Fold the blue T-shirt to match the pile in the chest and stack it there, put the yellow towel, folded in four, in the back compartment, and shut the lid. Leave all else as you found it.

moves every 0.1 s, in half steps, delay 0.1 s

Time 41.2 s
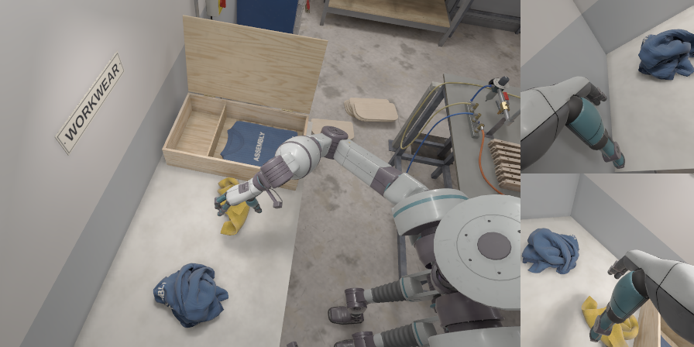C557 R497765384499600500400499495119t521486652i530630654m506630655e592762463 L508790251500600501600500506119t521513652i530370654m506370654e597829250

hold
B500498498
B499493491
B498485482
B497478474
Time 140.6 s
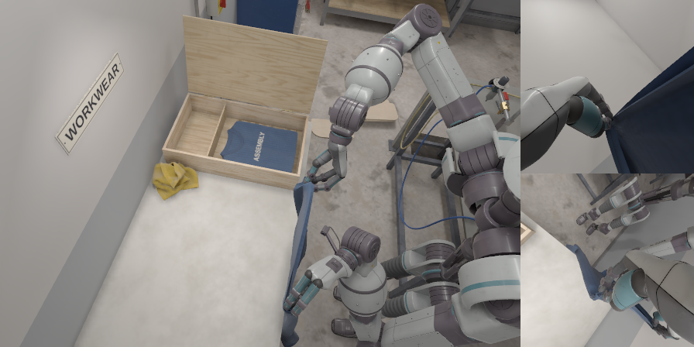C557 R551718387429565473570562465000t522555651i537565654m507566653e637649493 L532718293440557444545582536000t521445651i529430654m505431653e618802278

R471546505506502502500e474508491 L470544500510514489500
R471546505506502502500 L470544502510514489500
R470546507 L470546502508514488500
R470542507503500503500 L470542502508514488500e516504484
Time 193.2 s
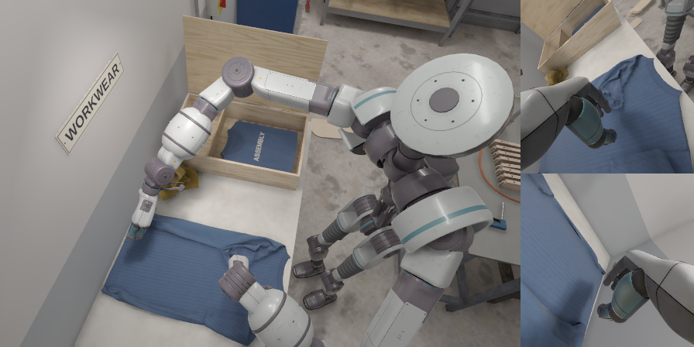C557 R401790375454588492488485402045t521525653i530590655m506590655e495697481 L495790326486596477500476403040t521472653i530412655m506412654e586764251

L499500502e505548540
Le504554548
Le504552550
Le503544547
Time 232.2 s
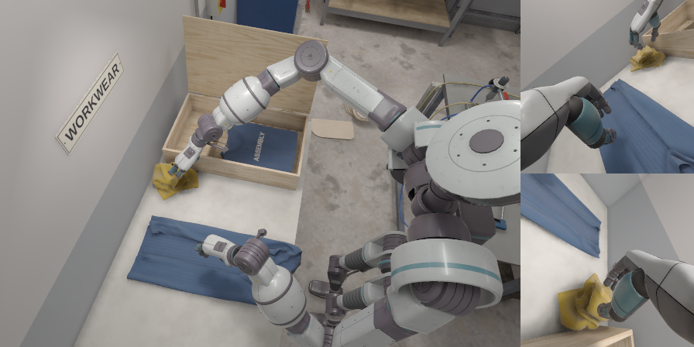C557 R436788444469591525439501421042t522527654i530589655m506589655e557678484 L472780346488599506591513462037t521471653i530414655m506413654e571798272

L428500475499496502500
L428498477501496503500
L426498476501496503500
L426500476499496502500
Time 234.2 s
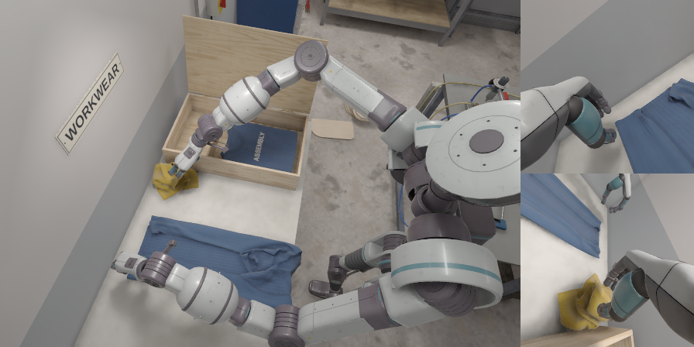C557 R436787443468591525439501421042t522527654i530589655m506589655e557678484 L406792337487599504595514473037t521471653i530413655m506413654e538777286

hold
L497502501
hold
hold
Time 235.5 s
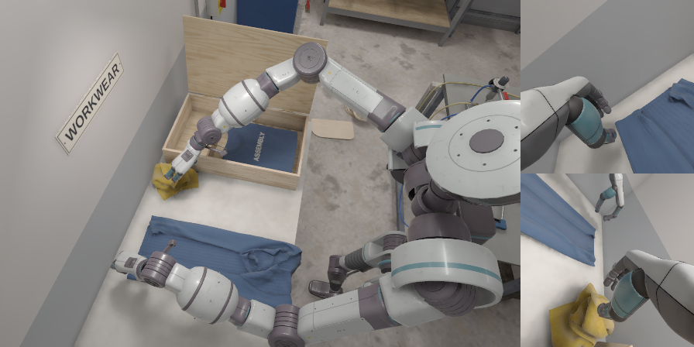C557 R431784432462591516440489421042t522527654i530589655m506589655e555682483 L405792338486599504595514473037t521471653i530413655m506413654e538777286

R463462407470502519500e487530489
R457450405469506523500 L500498500
R454446406466510524500
R455442410466514524500e489552490
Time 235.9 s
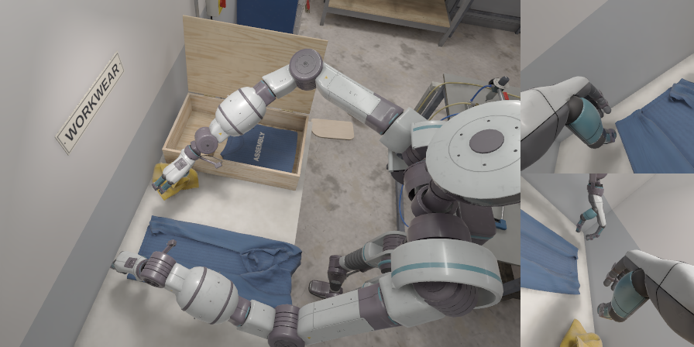C557 R422775411449586498442464428042t522527654i530589655m506589655e552688480 L405792338486599504595514473037t521471653i530413655m506413654e538777286

R454438425464520524500e489552488
R455440440466526520500e489554488
R459448454469532517500e490560486
R464460469471536511500e491564484
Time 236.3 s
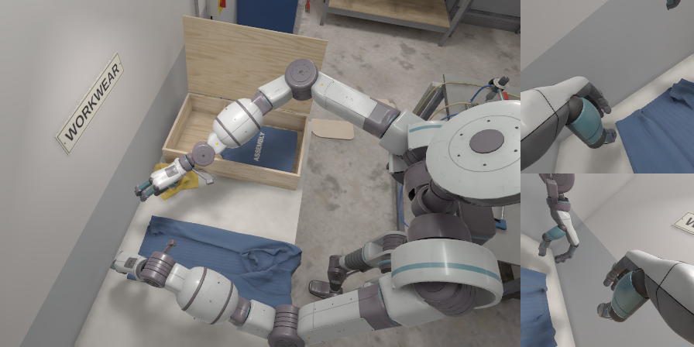C557 R412762396436576487439439449042t522527654i530589655m506589655e549697476 L405792338486599504595514473037t521471653i530413655m506413654e538777286

R468470483473538503500e493564483
R478486497476540496500e495564483
R489506502481540489500e496564482
R500520506485538482500e498560482
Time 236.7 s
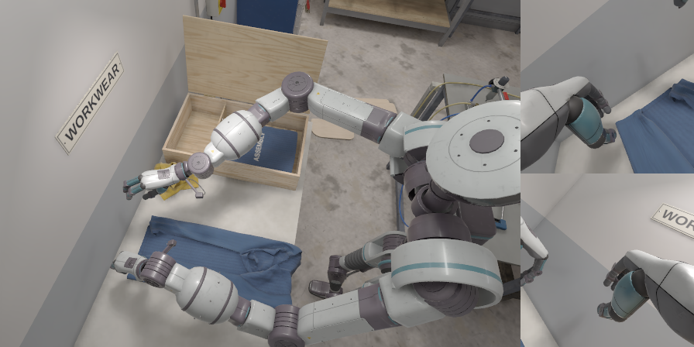C557 R406757393433574492428433481042t522527654i530589655m506589655e548709473 L405793338487599504595514473037t521471653i530413655m506413654e538777286

R510530508487534476500e498554482
R520538509491530471500e501552484
R529542508497524467500e501550484
R539540505499518466500e503544486
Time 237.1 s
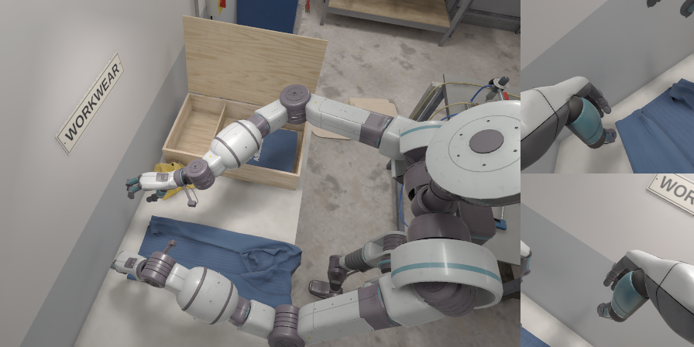C557 R409764395447585499415447504042t522526654i530589655m506589655e548720469 L405793338487599504595514473037t521471653i530413655m506413654e538777286

R544542502500514464500e505540487
R545538499499508466500e504536489
R544530496500502468500e503528491
R540526495501500473500e503524491
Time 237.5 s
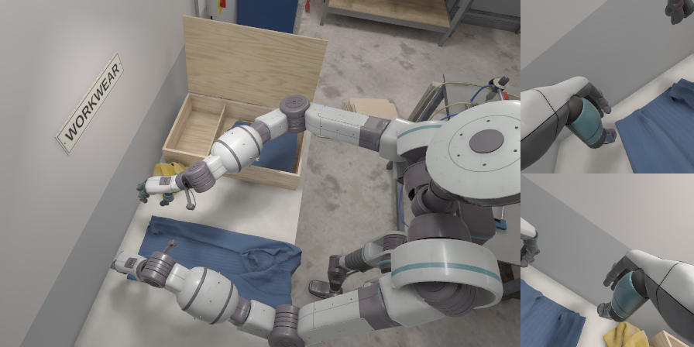C557 R418772396468595502406468512042t522526654i530589655m506589655e548727467 L405792338486599504595514473037t521471653i530413655m506413654e538777286

R532518494499500478500e501518492
R525512494500498483500e500512494
R516510497499498489500e499508496
R507502498e499502497
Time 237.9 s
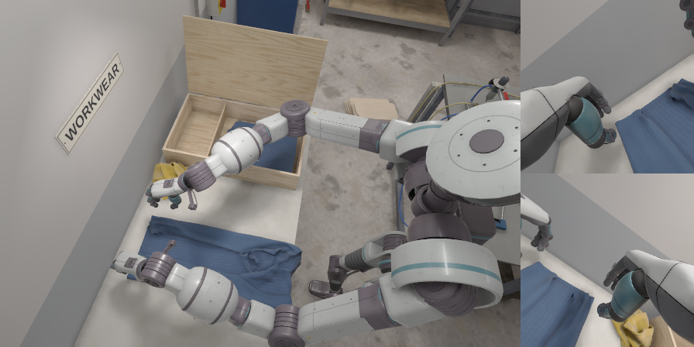C557 R427777394485599501402485511042t522526654i530589655m506589655e549731466 L405793338487599504595514473037t521471653i530413655m506413654e538777286

R502500501501500498500e499500497
hold
hold
hold
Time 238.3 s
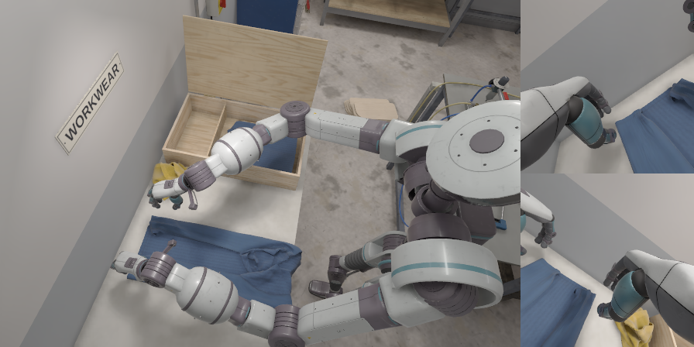C557 R427777394486599502402486511042t522526654i530589655m506589655e549731466 L405793338487599504595514473037t521471653i530413655m506413654e538777286

hold
R485520501 L492508504498498499500t500501500i500499500
R467542503499502497500t500501500 L485518506499498497500
R461556503 L481526506
R459552503501502498500 L479526505499500497500m500499500
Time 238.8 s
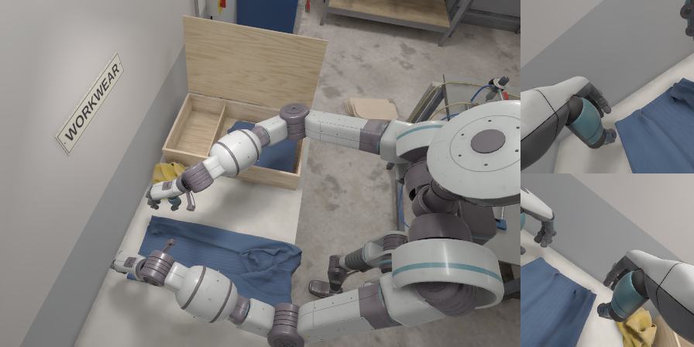C557 R423783395488599501401488512042t522527654i530589655m506589655e547734461 L404795338488599504596513474038t521471653i530413655m506413654e537776288

R461550503501502498500 L480522508499498497500
R463548502i500499500e483508462 L482518509499498497500
R465550505500502500500e483508462 L485522507
R463552504500502500500 L485524507499500497500t500501501i500499500
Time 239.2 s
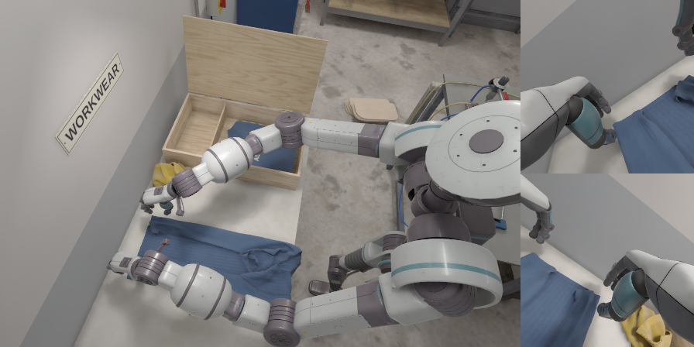C557 R415794395490599501401490513041t522527654i530589655m506589655e544736452 L399800340490599503596510475039t521471653i530413655m506412654e534773291

R465552503499502497500 L483526505499498497500
R467548503 L482524504499498497500
R472544503501502498500 L484530503499500497500
R478544501501502498500 L488532504499500497500
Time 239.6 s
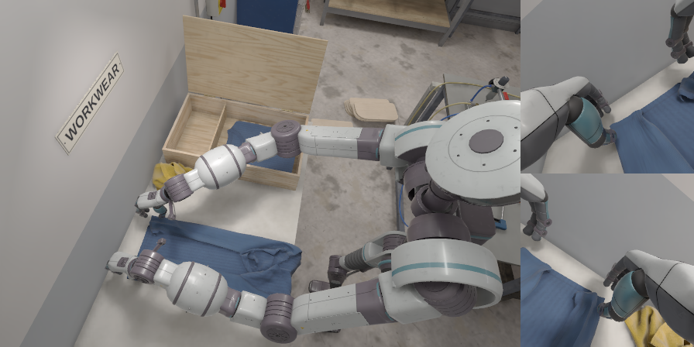C557 R407804396492600501401492514041t522527654i530588655m506589655e540739442 L396805341492600502597508475040t521472654i530412655m506412654e531771294

R482538502499500497500 L489534502499500496500
R486534504499500497500 L489532501
R493520502501500498500 L494522500
R498508499
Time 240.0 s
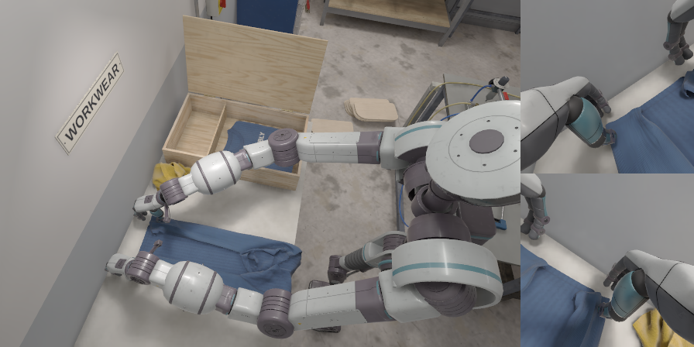C557 R404812397495600500401495515041t522527654i530588655m506589655e538740435 L394813342495600501597505475040t521472654i530412655m506412654e530769296

R500498500 L500498500500500500500
hold
hold
R500504500 L500504500
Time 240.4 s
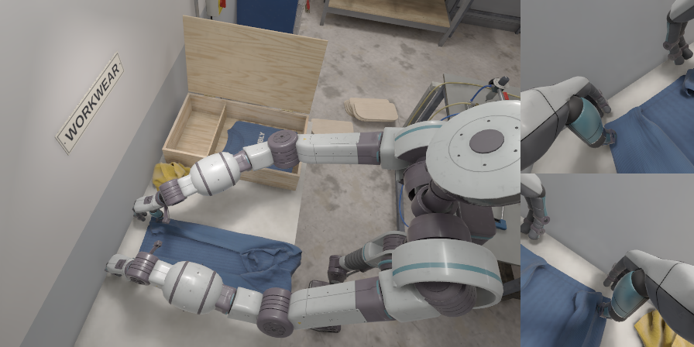C557 R404812397495600501401495515041t522527654i530588655m506589655e538740435 L394813342495600501597505475040t521472654i530412655m506412654e529768297

R498508499 L500506500
R500510500 L500510500
R503512499 L500512500
R502512501 L500510500
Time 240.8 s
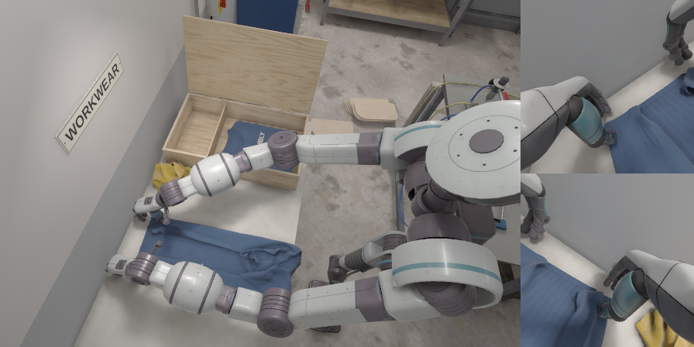C557 R404814397495600501401495515041t522527654i530588655m506589655e538741435 L394814342495600501597505475040t521472654i530412655m506412654e530769297

R500512500 L500510500
R500512500 L500512500
R500512500 L500512500t501500499
R500500500 L500500500
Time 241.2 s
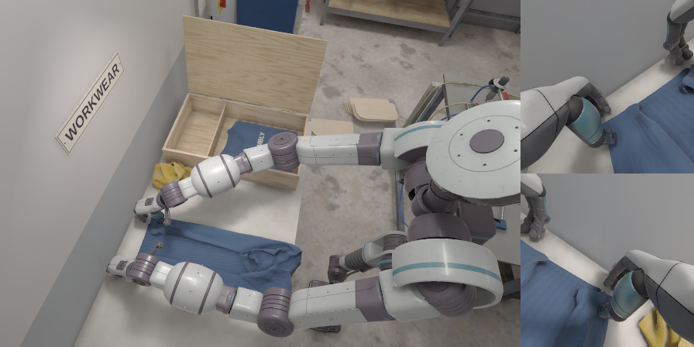C557 R404816397495600501401494515041t522527653i530588655m506589655e539741433 L394816342495600501597505475040t521472654i530412655m506412654e530769297

hold
Rt500499500
R497500501
hold
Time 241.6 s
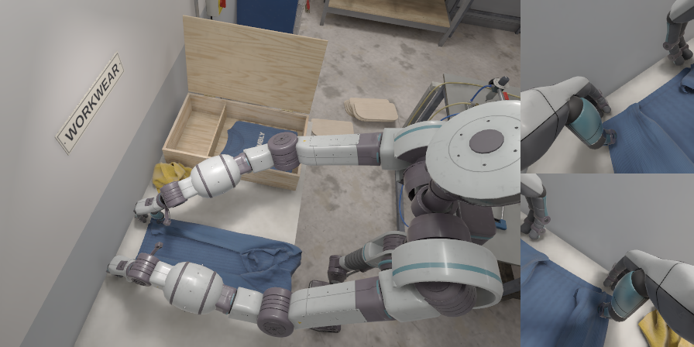C557 R404816397495600501401495515041t521527653i530588655m506589655e539741434 L394816342495600501597505475040t521472653i530412655m506412654e530769297

Lt500500501
Rt499501500i500498500m500498500 Lt500501501i500501500m500501500
R499504502t500502500 L499504502t500498500i500502500m500502500
Rt500508499i500495499m500497499 Lt500496499i500504499
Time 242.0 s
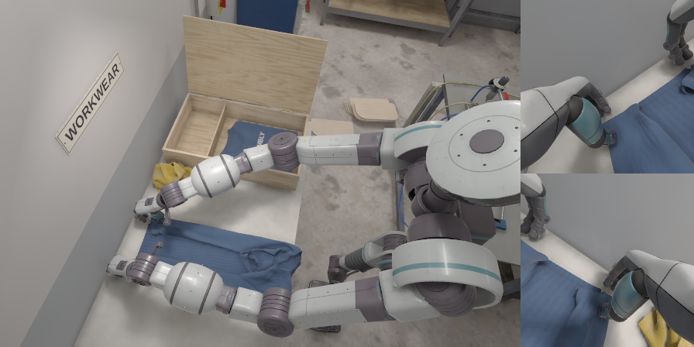C557 R404816397495600501401495515039t521528653i530587655m506588655e539741434 L394816342495600501597505475039t521472653i530412655m506413654e530769297

R499506502t500502500i500499500 L500506500t500499500i500501500m500501500
Ri500499500 Lt500497500i500502500m500501500
R498506499t500499500i500501500 L498506499t501489498i500507499m500504499
Rt500507499i500496499m500498500 Lt500499500i500501500m500502500
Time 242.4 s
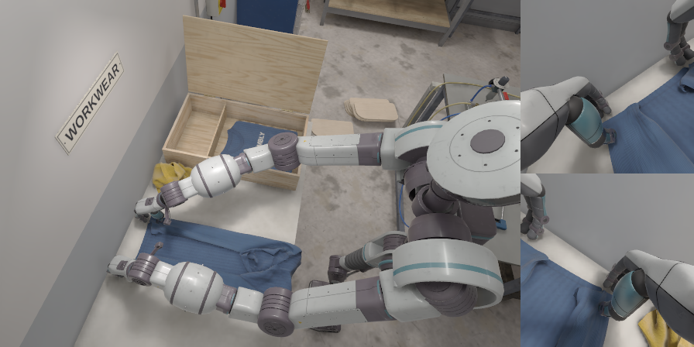C557 R404816397495600501401495515035t522530653i530585655m506586654e539741433 L394816342495600501597505475032t521468653i530416654m506415654e530769297

R498508499t500501500i500499500m500499500 Lt500497500i500502500m500501500
Rt500505499i500497500m500499500 L497506501t501488497i500507498m500504499
Rt500498500i500502500 Lt500502501i500499500m500500501
Rt501502500i500499500 Li500498501m500500501
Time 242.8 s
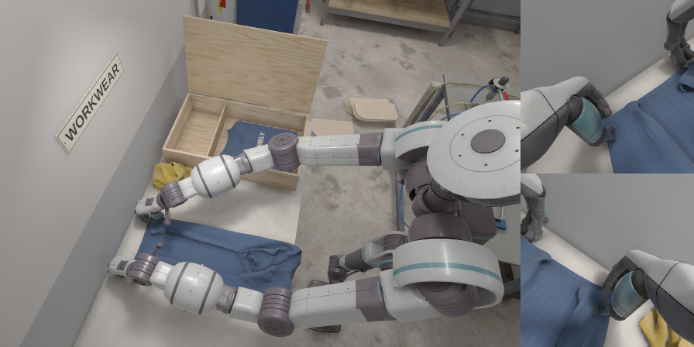C557 R404816397495600501401495515030t521533652i530583654m506585654e539742433 L394816342495600501597505475021t522461651i530422653m506418654e530769297

Rt501511498i500493498m500496499 Lt500505501
Rt500499501i500499501m500499501 L498508499t501494499i500505499m500503499
Rt501500500i500500501 Lt502485497i500512497m500507498
Rt501509498i500495499m500497499 Lt500504501i500499500m500501500
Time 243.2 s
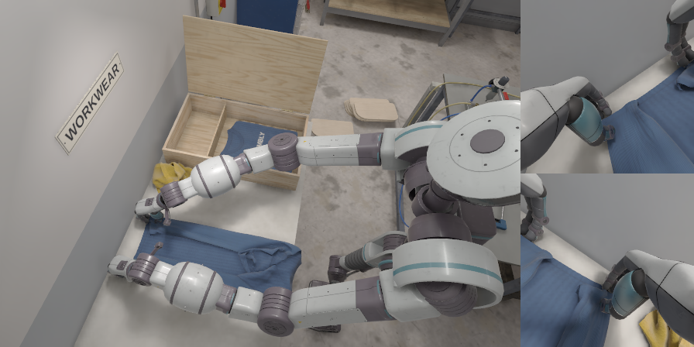C557 R404816397495600501401495515025t521537652i530581655m506583655e539742433 L394817342495600501597505475017t522459651i530423653m506420654e530769297

Rt502520494i500486495m500492497 Lt500501501i500500501m500501500
R497506501t502518495i500488496 Lt500498500i500502500m500502500
Rt502516495i500490497m500494498 Lt501492498i500508498m500505499
R497504501t501509498i500494499 L500508500
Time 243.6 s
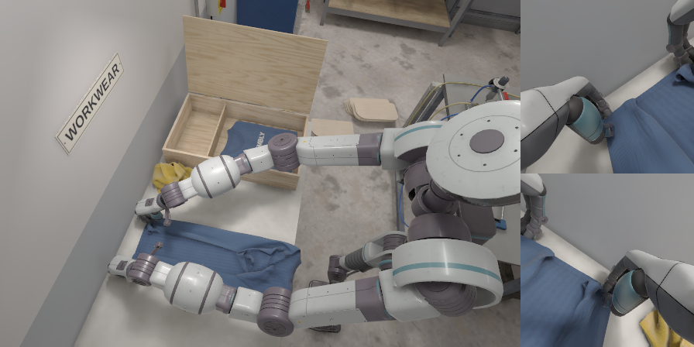C557 R404817397495600501401495515003t523551649i530571651m506576652e539742433 L394817342495600501597505475013t522457652i530425653m506422654e530769297

Rt500506499i500495499m500498500 Lt500497500i500502500
R499506502t500501500i499497500m500500501 Lt500502501i500499501
R499508502t500498501i499498500m500500502 Lt499504501i500498501m500500501
Rt499496502i500500501m500501502 L498508499
Rt499494502i500501501 L498510499t499504502i500498501
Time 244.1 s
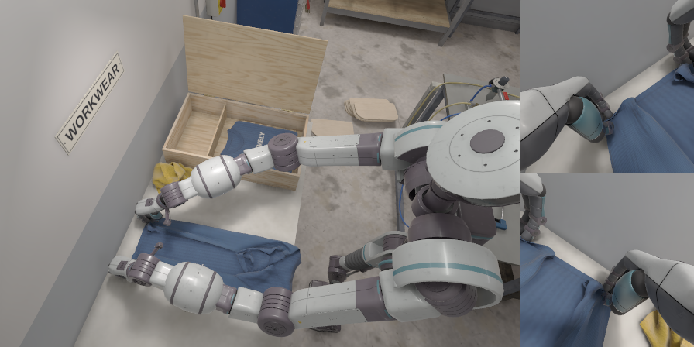C557 R404817397494600501401494515002t522551650i529571653m506574653e539742433 L394817342495600501597505475009t522455651i530426653m506424654e530769297

R499510502 Lt499505502
Rt499494502
Rt499494502 Lt500504501
Rt499493503i500501501
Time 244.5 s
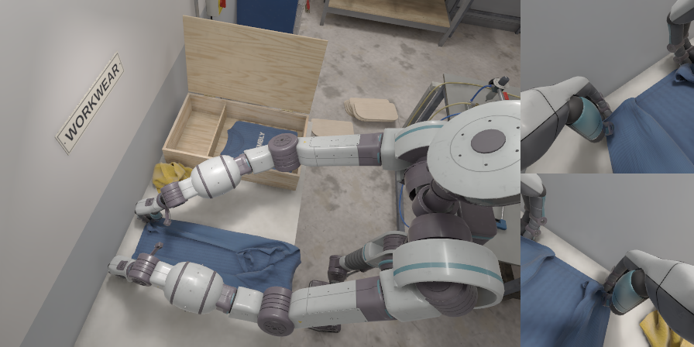C557 R404817397494600500401494515004t522549651i529573654m506575654e539742433 L394817342495600501597505475010t522455651i530425654m506424654e530768297

Rt499492503i500502501m500501501 Lt499505502
Rt499491503m500500501 L500508500t500503501i500501500m500501500
R499510502t499489503i500502500m500500501 Lt500497499i500505498m500503499
R499508502t499488503 Lt501491497i500509497m500505498
Rt499489503i501500500 Lt501491497
Rt500496502i500499500m500499500 Lt502483494i499512496m501506497
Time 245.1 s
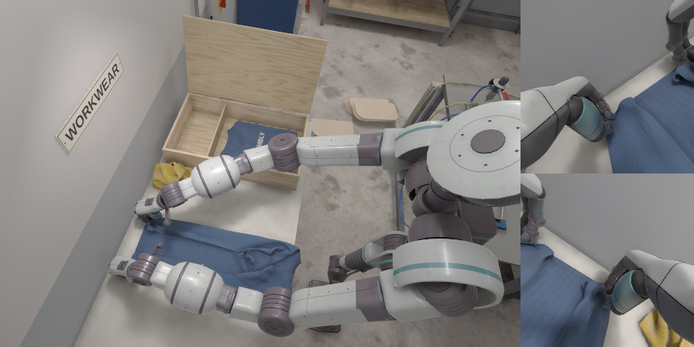C557 R404816397494600501401494515009t522546652i530575654m506575655e539742433 L394817342495600501597505475001t522451650i530430653m506428653e530769297

Rt501505499i500494499m500497499 L496504499t503478491i499515494m501507497
R502508501t501513496i499489497m500494498
Rt502517494i500488496m500493497 L498506499t503478491m500506498
Rt503521491i500485494m501492496 L498508499t503476490i500517493m500506498
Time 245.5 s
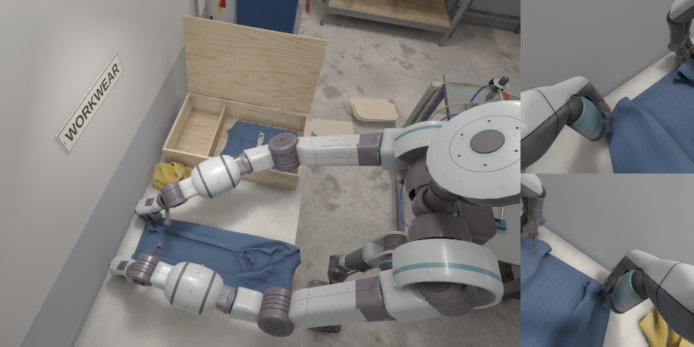C557 R404817397495600501401495515000t522550651i529570654m506571653e539742433 L394817342495600501597505475000t522449650i529430653m506431652e530769297

R497508501t503520492i500486494 L498508499t503475489i500518493m500506498
Rt502518493m500496499 Lt503476490m500506498
Rt502516494i499487495 Lt503478490i499518493
R500510500t502515494i499488495 L500510500t503480492i499517494
Rt502513496i499489496m500498500 Lt502482493i499515495m501504499
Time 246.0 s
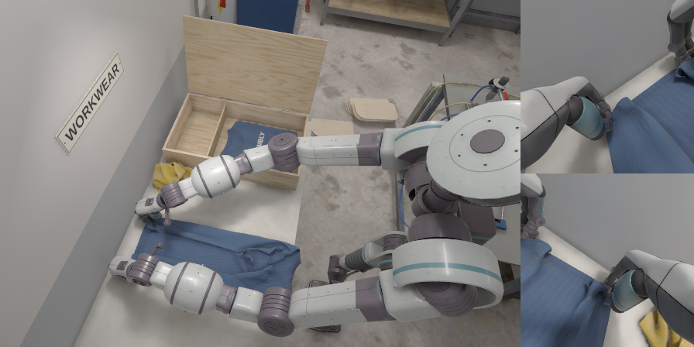C557 R404817397494600501401494515000t522553651i531570654m506566652e539742433 L394817342495600501597506475000t522449651i530430654m506433652e530769297

Rt501510497i499490497m500499500 Lt502485494i499513495m500503499
R497510501t501509497 L498512499t502485495i499513495
R497512501t503519492i499483494m501495498 Lt504475489i499520492m500507497
Rt504526488i498479491m501493497 Lt504473488i499521491
Rt504527488i498479491m501493497 Lt504473488m501507497
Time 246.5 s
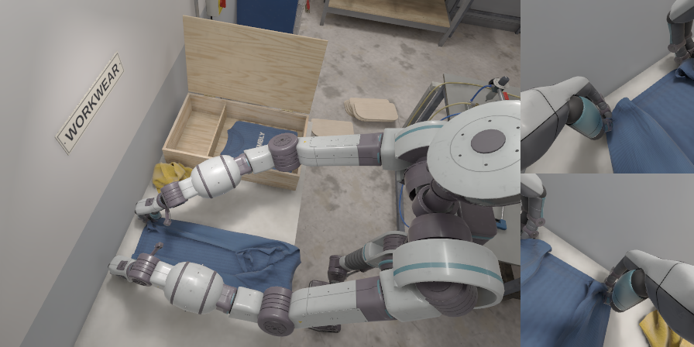C557 R404817397494600501401494515000t522553651i531570654m506566653e539742433 L394817342495600501597506475000t521449651i529430654m505434652e530769297

Rt504527487i499478490 Lt504472488i500522491m501507497
Rm500493496
Rt505527487 Lm501508496
R497510501 Lt505472487i501523490
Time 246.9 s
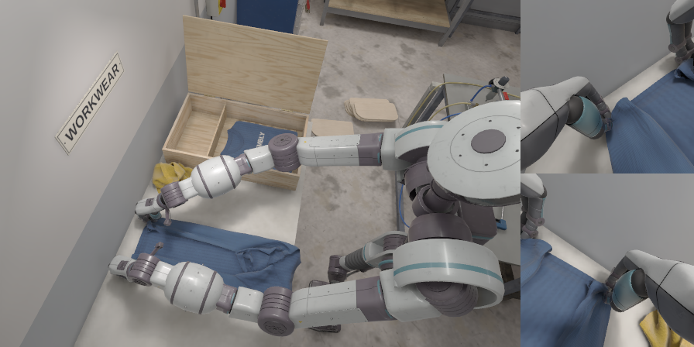C557 R404817397494600500401494515000t521553651i529570654m505566652e539742433 L394817342495600501597506475000t520448651i528430654m506434653e530769297

Lm501509496
Rm501493497
hold
R499508502 L499508496
R501502504 L502502494t506471487
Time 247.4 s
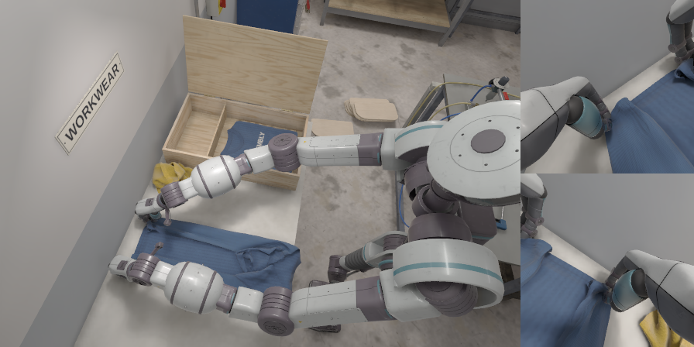C557 R404817397494600501401494515000t521553651i529570654m506565652e539742433 L394817342495600501597505475000t519448651i525430654m506434653e530769297

R502494505 L502494494
R505488504 L502488494
R508480503 L506480496
R510476501501500503500 L508476494499500502500
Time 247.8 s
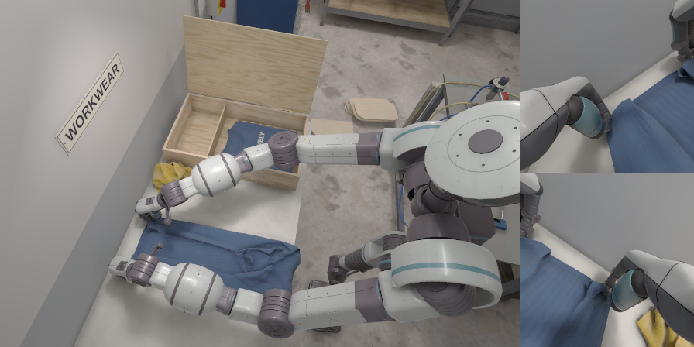C557 R405814397494600501401494515000t521553651i529570654m506565652e539742437 L394814341495600501597505475000t519448651i525430654m506434653e530770296

R512474502501500504500i500477490 L511476493501500504500
R513476500 L511476493
R510476501501500503500 L511474493501498503500
R510472501501500503500m501493497 L508472494501498504500
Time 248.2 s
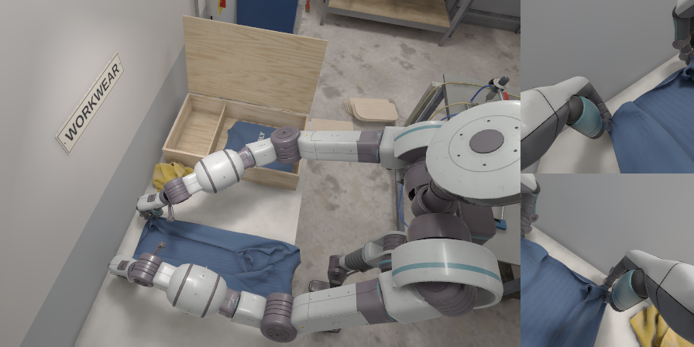C557 R407808398492600501401492515000t521554651i532568654m506565652e541741441 L396808340492600502597508475000t519448651i525430654m506434653e532772294

R510482501499500502500 L508484496
R506494502t504527488 L505494498
R500502500500500500500
Rm501492496 L500504500
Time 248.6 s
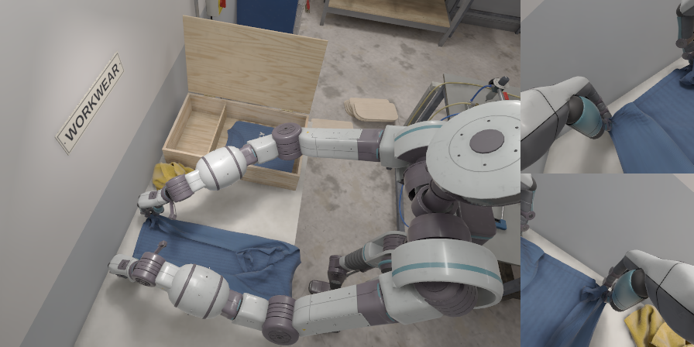C557 R408804398490599502402490515000t522555651i533568654m506565653e542741445 L397804339490600502597510476000t519448651i525430654m506434653e534773292

Rt504527487
Ri496478490
hold
R503506499 L503502499
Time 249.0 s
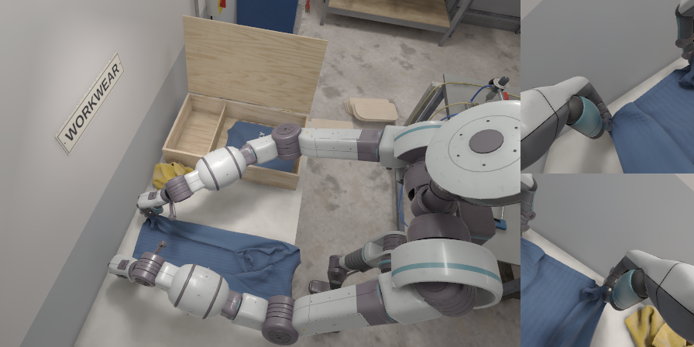C557 R408804398490599502402490515000t520555651i529569654m506566653e542741445 L397805339490600502597510476000t519448651i525430654m506434653e533773292

Ri501477490 L503504499
hold
hold
hold
hold
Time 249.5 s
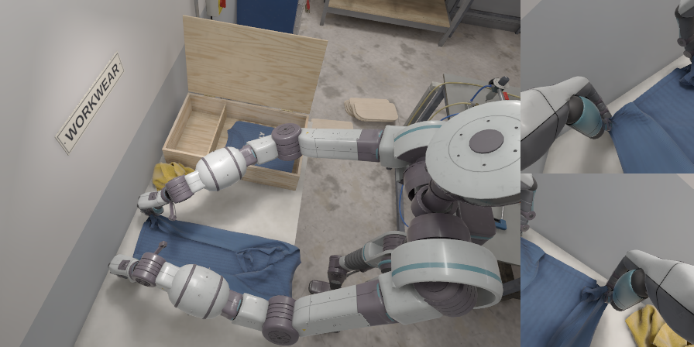C557 R408805398490599502402490515000t519555651i525570654m506566653e542741445 L397805339490600502597510476000t519448651i525430654m506434653e534773292

hold
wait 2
R516484497499500502500e507494522 L515484499501502503500
R532466494501500504500e515492541 L531468496502502505500
R538456494501498504500 L540458495502502505500
